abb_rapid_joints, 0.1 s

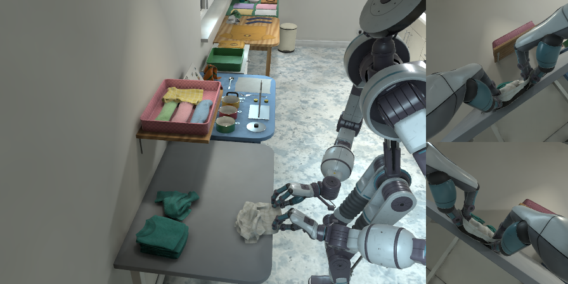R joints 10 29 -72 111 -87 -58 97, 370 81 770, 75 20 -63, 60 18 78, 0, tips 20 47 154, 29 64 155, 4 61 155. L joints -28 34 -15 117 -128 -25 145, 364 204 769, 74 -19 -64, -62 17 -77, 0, tips 21 -50 154, 31 -62 155, 7 -60 155. Torso joints 537. Base. Camera 456 1285 1892, 13 -82 -56, -99 -15 -1
T_ROB_R: MoveAbsJ [10.0,29.4,-71.7,111.3,-87.4,-58.1,97.3], vmax, fine, tool0;
T_ROB_R: g_MoveTo 0.0;
T_ROB_R: Set_thumb [20.2,46.6,153.9];
T_ROB_R: Set_index [28.9,63.5,155.1];
T_ROB_R: Set_middle [3.8,61.4,155.0];
T_ROB_L: MoveAbsJ [-28.1,33.8,-15.4,117.2,-128.4,-24.7,145.0], vmax, fine, tool0;
T_ROB_L: g_MoveTo 0.0;
T_ROB_L: Set_thumb [21.0,-49.5,153.8];
T_ROB_L: Set_index [31.3,-61.5,154.6];
T_ROB_L: Set_middle [6.7,-60.3,154.5];
Set_torso [537.4];
Set_base [0.0,0.0,0.0];

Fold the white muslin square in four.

T_ROB_R: MoveAbsJ [10.0,30.0,-70.6,115.1,-81.1,-56.4,92.1], vmax, fine, tool0;
T_ROB_R: Set_thumb [25.3,81.0,139.2];
T_ROB_R: Set_index [28.7,40.1,144.3];
T_ROB_R: Set_middle [6.6,50.2,148.8];
T_ROB_L: MoveAbsJ [-29.7,31.6,-11.6,120.7,-126.5,-17.6,142.9], vmax, fine, tool0;
T_ROB_L: Set_thumb [25.6,-83.1,138.7];
T_ROB_L: Set_index [27.9,-39.4,144.4];
T_ROB_L: Set_middle [6.9,-50.0,149.0];
Set_base [-0.1,0.0,0.0];
